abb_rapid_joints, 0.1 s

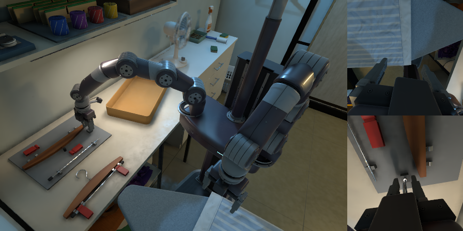R joints 43 58 8 65 -1 48 -56, 441 -551 867, 0 -1 -100, 23 -97 1, 34. L joints 0 0 12 113 0 55 0, 369 185 1080, 0 0 -100, 0 -100 0, 94. Torso joints 701. Base. Camera 721 260 1678, -57 -48 -67, -70 71 8
T_ROB_R: MoveAbsJ [43.4,58.0,7.7,65.1,-0.6,48.4,-56.2], vmax, fine, tool0;
T_ROB_R: g_MoveTo 34.1;
T_ROB_L: MoveAbsJ [-0.5,0.0,12.1,113.1,0.0,54.9,0.5], vmax, fine, tool0;
T_ROB_L: g_MoveTo 94.0;
Set_torso [701.4];
Set_base [0.0,0.0,0.0];

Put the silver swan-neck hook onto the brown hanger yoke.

T_ROB_R: MoveAbsJ [43.5,58.2,7.6,64.9,0.0,48.7,-56.7], vmax, fine, tool0;
T_ROB_R: g_MoveTo 0.2;
Set_base [-0.1,0.0,0.0];
